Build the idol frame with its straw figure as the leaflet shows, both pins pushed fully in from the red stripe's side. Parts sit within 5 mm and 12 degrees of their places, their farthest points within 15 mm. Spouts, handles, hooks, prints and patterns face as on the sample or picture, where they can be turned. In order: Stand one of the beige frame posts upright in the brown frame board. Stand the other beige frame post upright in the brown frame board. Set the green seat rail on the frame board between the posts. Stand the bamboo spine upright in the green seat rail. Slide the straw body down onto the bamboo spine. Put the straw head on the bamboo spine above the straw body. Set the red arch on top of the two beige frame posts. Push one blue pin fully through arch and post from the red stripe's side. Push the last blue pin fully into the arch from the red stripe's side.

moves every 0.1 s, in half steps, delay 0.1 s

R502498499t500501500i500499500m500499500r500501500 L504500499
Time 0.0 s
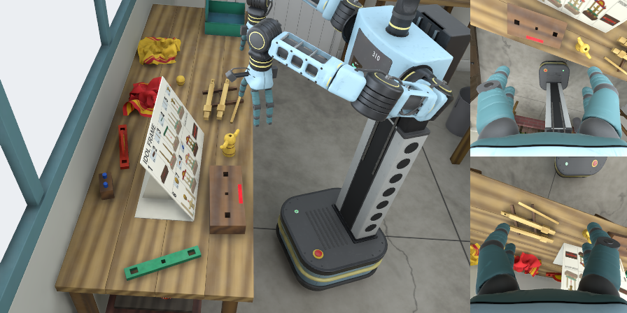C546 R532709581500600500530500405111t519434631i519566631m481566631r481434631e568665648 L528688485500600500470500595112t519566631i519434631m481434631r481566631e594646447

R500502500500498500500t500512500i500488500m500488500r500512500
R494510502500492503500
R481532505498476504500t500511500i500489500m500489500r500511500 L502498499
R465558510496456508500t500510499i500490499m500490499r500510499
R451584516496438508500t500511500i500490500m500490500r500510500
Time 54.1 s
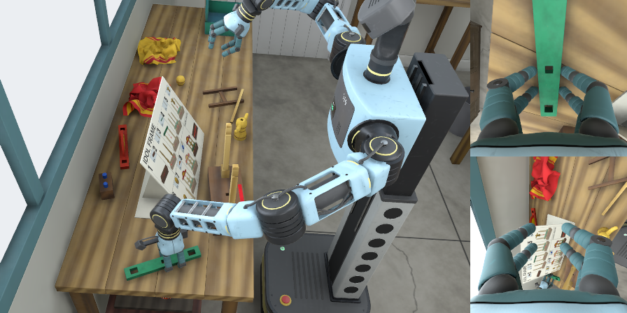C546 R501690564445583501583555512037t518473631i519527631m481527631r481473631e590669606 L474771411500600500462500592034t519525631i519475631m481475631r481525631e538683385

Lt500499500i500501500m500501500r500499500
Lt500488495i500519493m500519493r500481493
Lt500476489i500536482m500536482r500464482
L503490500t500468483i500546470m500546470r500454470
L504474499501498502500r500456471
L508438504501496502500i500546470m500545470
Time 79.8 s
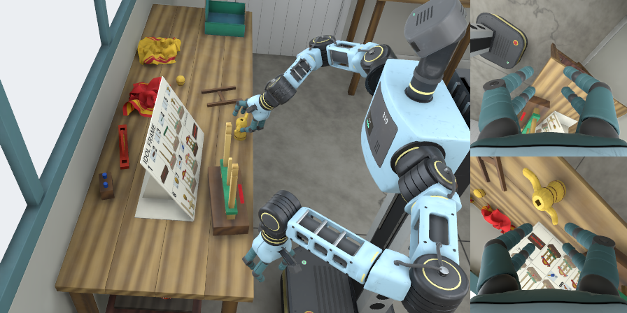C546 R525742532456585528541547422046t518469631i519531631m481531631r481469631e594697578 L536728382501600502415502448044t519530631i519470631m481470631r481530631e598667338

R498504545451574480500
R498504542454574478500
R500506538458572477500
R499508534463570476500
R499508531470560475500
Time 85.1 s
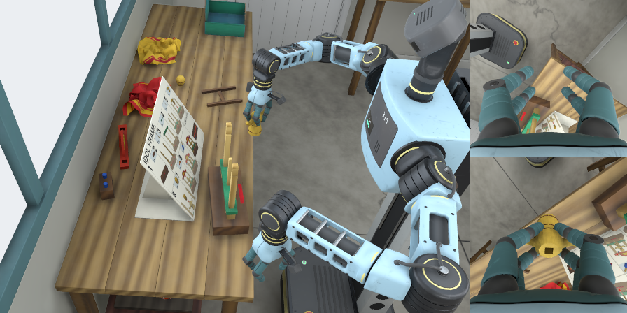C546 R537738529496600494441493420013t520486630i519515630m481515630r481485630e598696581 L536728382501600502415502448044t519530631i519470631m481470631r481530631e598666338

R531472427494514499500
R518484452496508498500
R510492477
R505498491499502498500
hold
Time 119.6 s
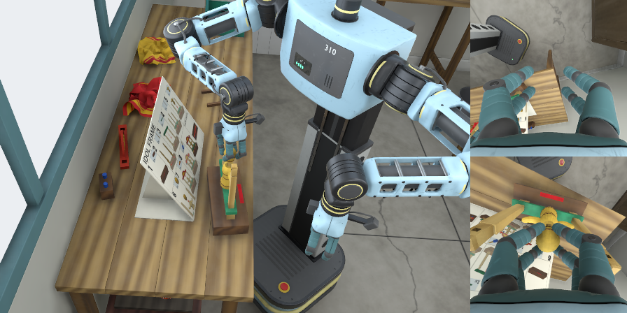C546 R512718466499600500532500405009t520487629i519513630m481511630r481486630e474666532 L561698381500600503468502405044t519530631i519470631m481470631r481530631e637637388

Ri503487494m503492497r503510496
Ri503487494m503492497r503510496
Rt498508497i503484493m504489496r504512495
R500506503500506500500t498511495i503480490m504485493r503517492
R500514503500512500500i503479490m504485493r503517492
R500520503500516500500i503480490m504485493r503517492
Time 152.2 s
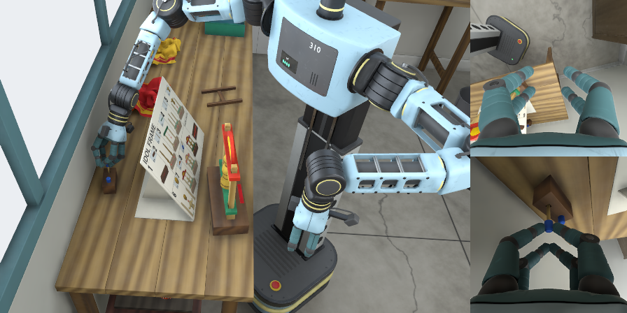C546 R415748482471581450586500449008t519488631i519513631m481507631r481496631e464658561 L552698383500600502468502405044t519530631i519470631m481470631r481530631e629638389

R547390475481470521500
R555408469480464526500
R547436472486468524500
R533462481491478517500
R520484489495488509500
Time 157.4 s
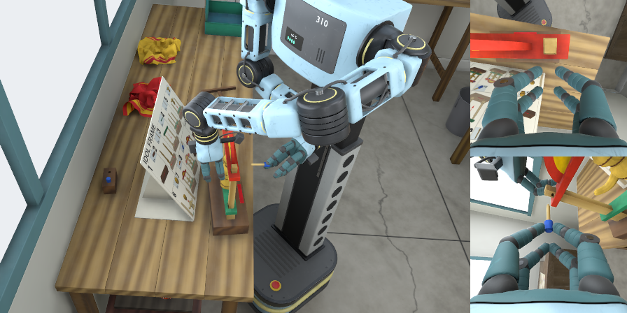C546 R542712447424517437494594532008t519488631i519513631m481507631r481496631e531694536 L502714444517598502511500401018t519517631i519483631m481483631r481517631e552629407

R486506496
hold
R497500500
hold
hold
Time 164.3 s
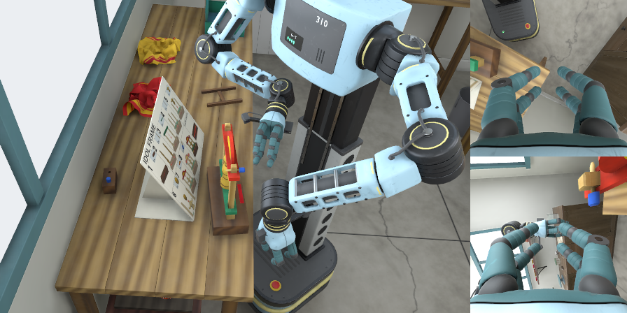C546 R531693442478521405514597519029t519478631i519523630m481522631r481478631e493683553 L543724389514599509548501412024t519520631i519480631m481480631r481520631e600628384

R372404510495478478500 L540510476e524506501
R363420515503492475500 L518504491e508502501
R357434520508502468500
R354450525511514456500
R353468531513524443500
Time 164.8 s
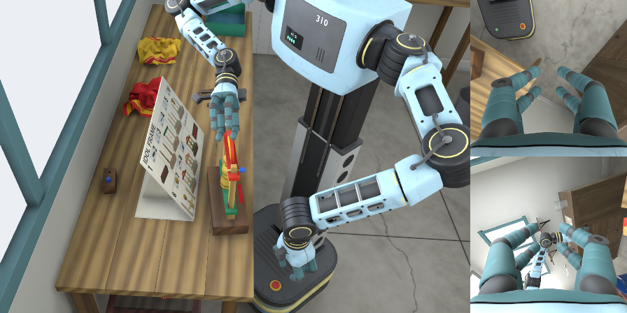C546 R503674444498522402530593520028t519478631i519523630m481522631r481478631e472656567 L552727383515599509553500415024t519520631i519480631m481480631r481520631e607630385

R357486535515532432500
R363500540514538425500
R374514542512542419500
R387526542511544417500
R396538543509546418500
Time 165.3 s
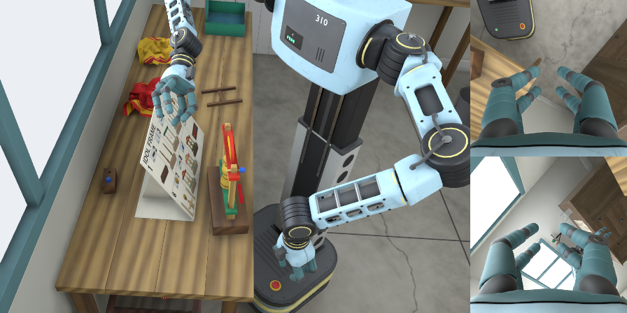C546 R471672451490535407576563516028t519478631i519523630m481522631r481478631e471640578 L552727383515599509553500415024t519520631i519480631m481480631r481520631e607630385

R401550546509548418500
R399566550510548423500
R400580554512548432500
R404594556514542448500
R411606558518536462500
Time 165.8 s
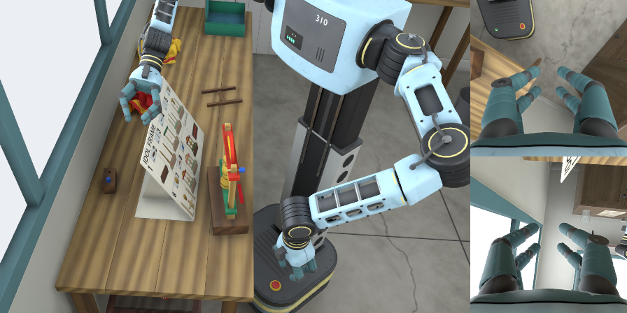C546 R448684461484549414599508486028t519478631i519523630m481522631r481478631e471636581 L552727383515599509553500415024t519520631i519480631m481480631r481520631e607630385

R420616557522528477500
R429624555526522484500
R436630548527518489500
R445636544528516493500
R452638536529514495500
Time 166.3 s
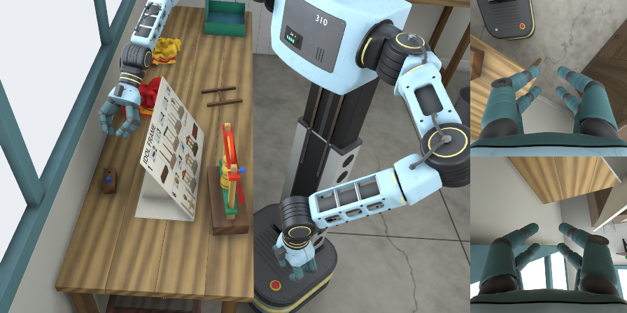C546 R430710473478565428593492465028t519478631i519523630m481522631r481478631e470640576 L552727383515599509553500415024t519520631i519480631m481480631r481520631e607630385

R460636527529510495500
R468624515526508497500
R478608505523506500500
R486584496517506502500
R491558492512504503500
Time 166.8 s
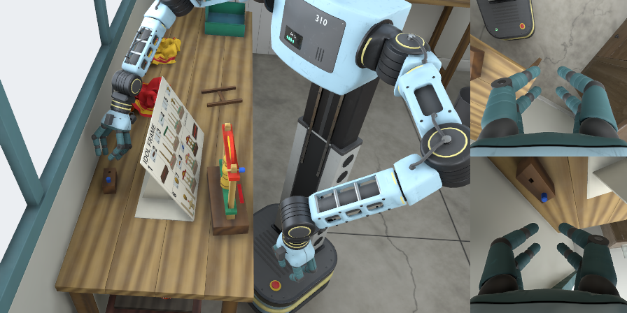C546 R421739479476579443590496457028t519478631i519523630m481522631r481478631e468650562 L552727383515599509553500415024t519520631i519480631m481480631r481520631e607630385

R497534493
R498518494
R500508497503500500500
hold
R503500500
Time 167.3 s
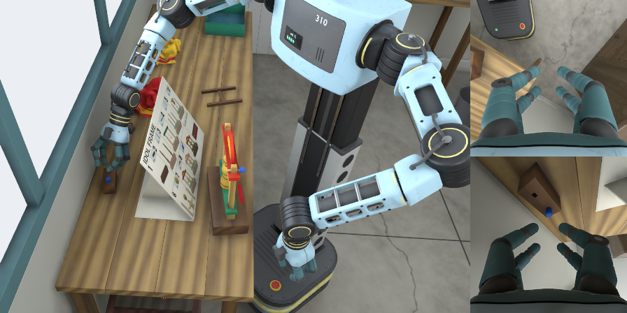C546 R419748477474582448589500455028t519478631i519523630m481522631r481478631e468655555 L552727383515599509553500415024t519520631i519480631m481480631r481520631e608630385

hold
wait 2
R503498500
R504498499
hold
hold
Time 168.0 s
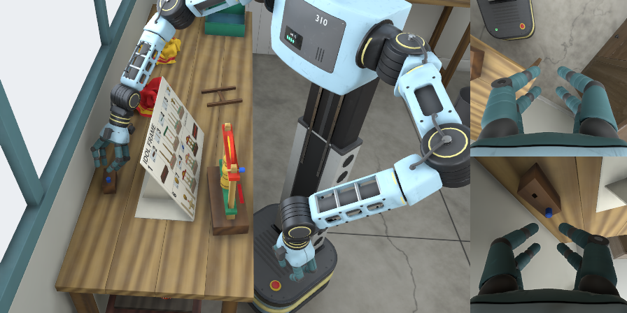C546 R419748477474582449589500455028t519478631i519523630m481522631r481478631e468655554 L552727383515599509553500415024t519520631i519480631m481480631r481520631e607630385

hold
R502502499t500501500i500498500m500497500r500503500
R499510496t500508498i500488497m500487496r500513496
R496526488t500501500i500498500m500497499r500503499
R493540482t500509497i500486495m500486495r500514495
R494544479t500498502i500503502m500503502r500497502
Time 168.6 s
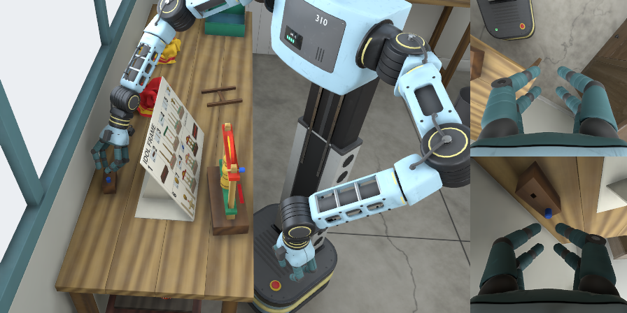C546 R419750476475582449589500455018t519482630i519516629m481515629r481485629e469657552 L552727383515599509553500415024t519520631i519480631m481480631r481520631e607630385

R493540482t500505499i500492498m500492498r500508498
R497528490t500496502i500506503m500508503r500492503e514528463
R499516496e508516478
R500506500e503508488
Re502504493
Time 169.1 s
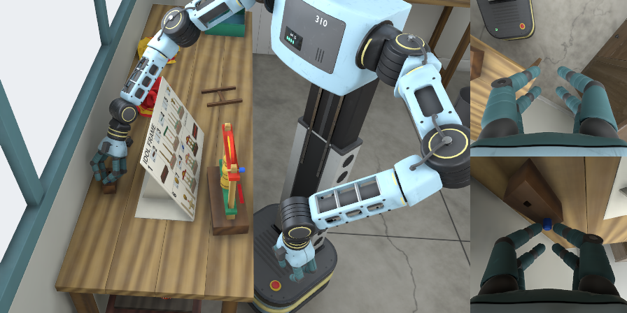C546 R417758472475582449590500456017t519482631i519516630m481515630r481485630e473664544 L552727383515599509553500415024t519520631i519480631m481480631r481520631e608630385

hold
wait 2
Rt500505500i500495500m500495500r500505500
hold
Rt500505500i500495500
Rt500505500i500495500m500495500r500505500
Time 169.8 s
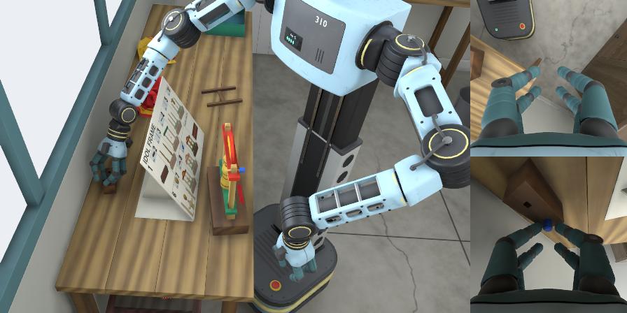C546 R417758472474582449589500455015t519484631i519516631m481516631r481484631e473664543 L552727383515599509553500415024t519520631i519480631m481480631r481520631e608630385

Rt500505500i500495500m500495500r500505500
Rt500500499i500499500m500495500r500505500
Rt500499499m500495500r500505500
Ri500500499m500495500r500505500
Rm500495500r500505500
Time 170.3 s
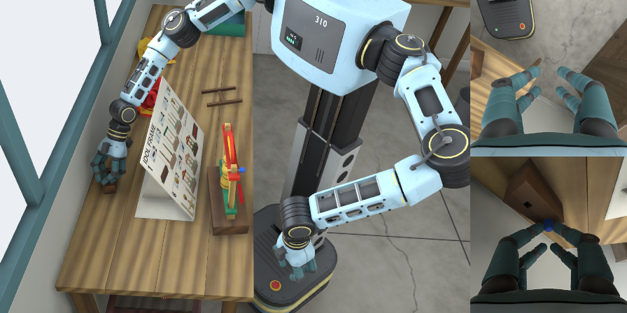C546 R417758472474582449589500455012t519486631i519514632m481509631r481491631e473664543 L552727383515599509553500415024t519520631i519480631m481480631r481520631e608630385

Rt500502500i500495499m500498499r500502499
Rt500506498i500488496m500492496r500508496
Rt500510496i500483493m500487492r500513492
Rt500511495i500483492m500486492r500514492
Rm500486493r500514493
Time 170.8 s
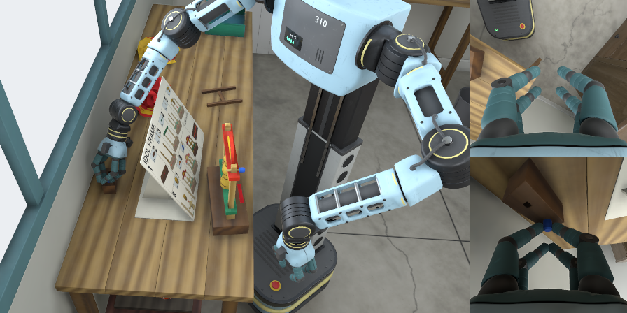C546 R417758472474582449589500455009t519486631i519511631m481506630r481494630e473664543 L552727383515599509553500415024t519520631i519480631m481480631r481520631e608630385

Ri500484493
Rt500510496
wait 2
R501488502 L496494508t500497499i500504499m500505499r500495499
R501472502 L488486520t500490497i500515495m500515495r500485495
R503436500498498501500 L467472542503502497500t500496499i500506498m500507498r500493498e465488498
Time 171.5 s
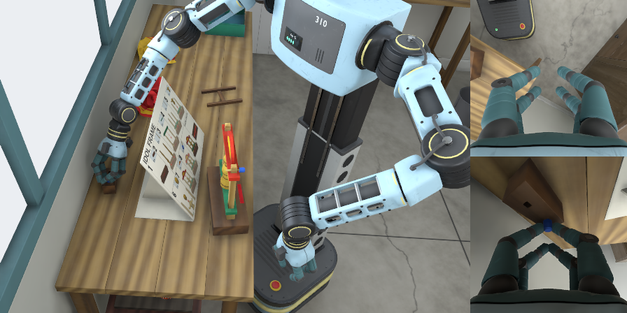C546 R417758472474582449589500455008t519487630i519511631m481505630r481494630e473664543 L552727383515599509553500415023t519520631i519481631m481480631r481520631e608630385

R505404503500498503500 L443456563505504496500t500490497i500516494m500516494r500484494
R513374510498496510500 L421444581508506494500t500503502i500494503m500494503r500506503
R525362521497494518500 L408440589511508491500i500493503m500493503r500507503
R539358533492490532500 L399440594511510491500
R550360540491486546500 L394442595509512492500
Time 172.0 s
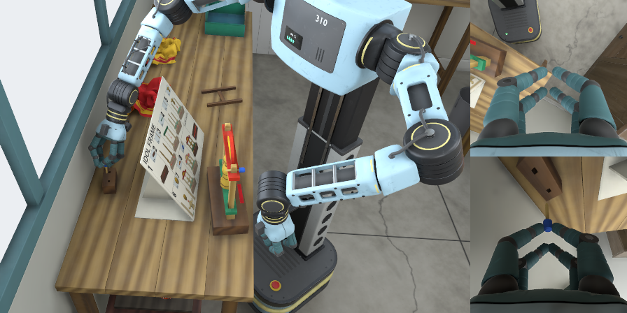C546 R418737473471580448590505457008t519487630i519511631m481505630r481494630e466650557 L539718396519598512550501413010t519515630i519488630m481488630r481512630e596628385

R560362546489482560500 L393448596508514494500
R566366550489478573500 L393454596507516497500
R571372553492478583500 L396462601506516501500m500499500r500501500
R576380557494478589500 L400470608504516502500
R585388558499482591500 L409480617501518504500e399500568
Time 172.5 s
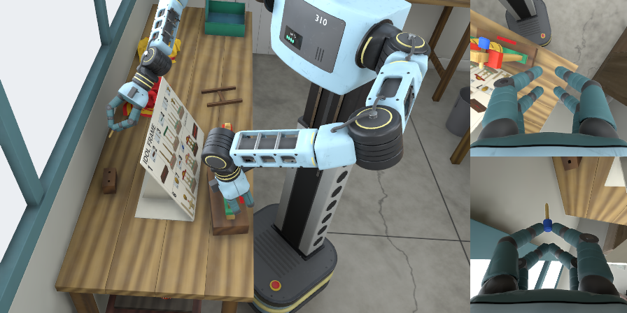C546 R430708484447558439584543467008t519487630i519511631m481505630r481494630e475641584 L515707417525596515540504409017t519517631i519483631m481484631r481516631e571627392

R596396559503484593500 L418490625499518506500
R608408562507488592500 L433498633496520508500
R618422564513492592500 L448506639495520509500
R628440564518496590500 L464516644494522512500
R637462559525502585500 L479522647493522513500
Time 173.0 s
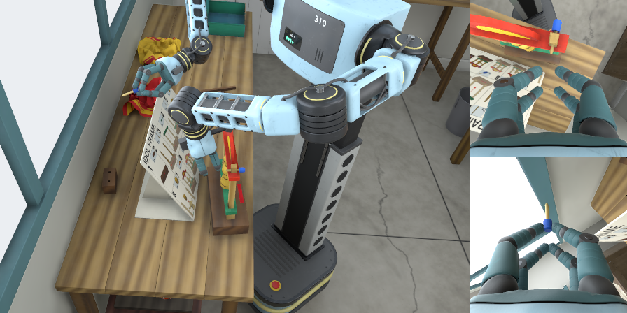C546 R450687498428518433541589479008t519487630i519511631m481505630r481494630e483632596 L497705445524596510527504404017t519517631i519483631m481483631r481517631e550628409

R644486551530508576500 L494528646492520512500
R649510542535512567500e504596476 L504530643493516511500
R648530528542514556500 L513532625496510508500
R648546512546516545500 L517530601
R646560496550516534500 L518526567500502503500
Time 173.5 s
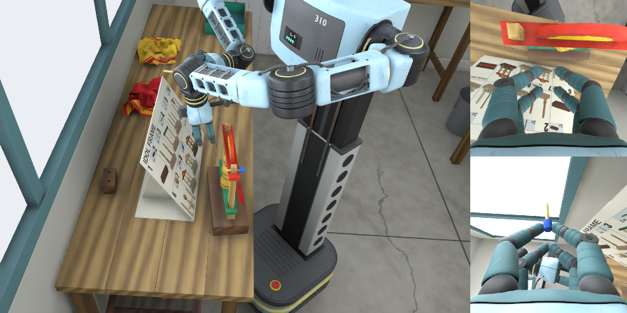C546 R480684509422492437488599503008t519487630i519511631m481505630r481494630e485646594 L495711476518598502513499401017t519517631i519483631m481483631r481517631e539631428

R644568485554514523500e576636457 L513518538
R638572471558512512500e604620470
R634574462562512501500e629602479
R628574451567508490500e639584478
R620570445569506481500e642566473
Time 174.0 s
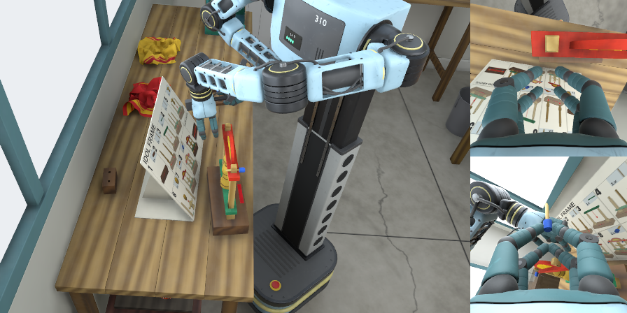C546 R510698505417503444475587543008t519487630i519511631m481505630r481494630e503675585 L496715486517598501512499401017t519517631i519483631m481483631r481517631e537634433

R608564439566502473500
R594554438556498471500
R571542441541496475500
R547530450528496480500
R524518466516496487500
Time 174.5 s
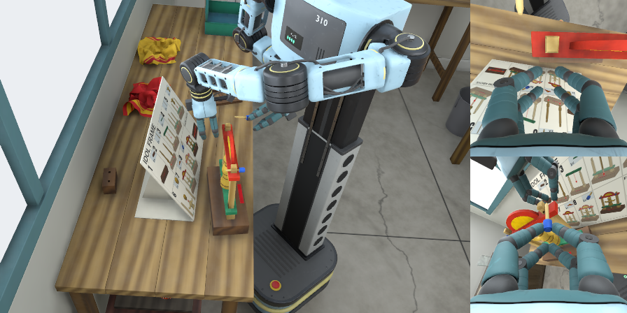C546 R532712493419539456488563577008t519487630i519511631m481505630r481494630e529687576 L497715486517598502512499401017t519517631i519483631m481483631r481517631e537634434

R508508481
hold
R499500498
hold
hold
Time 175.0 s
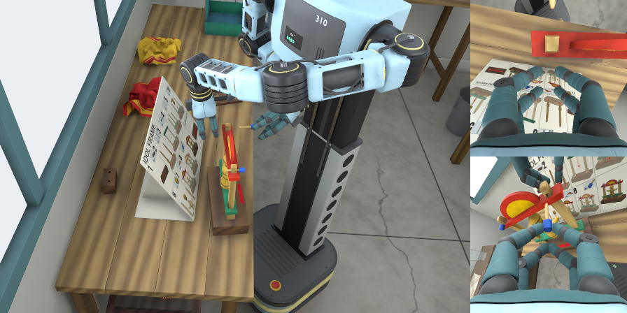C546 R534715488422546457491558581008t519487630i519511631m481505630r481494630e532688573 L496715486517598501512499401017t519517631i519483631m481483631r481517631e537634434

hold
hold
hold
R503500500
R502502499
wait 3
R493500498502502496500 L506500501
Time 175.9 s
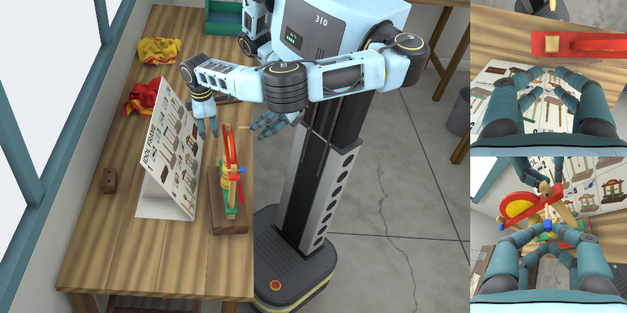C546 R534715488422547457490558581008t519487630i519511631m481505630r481494630e532688573 L496715486517598502512499401017t519517631i519483631m481483631r481517631e537634434

R482500497502504493500 L507500499
R474498493502506493500 L512498498
R472498494501504494500 L514498499
R479500496 L518498501
R486500498 L516498500502500499500
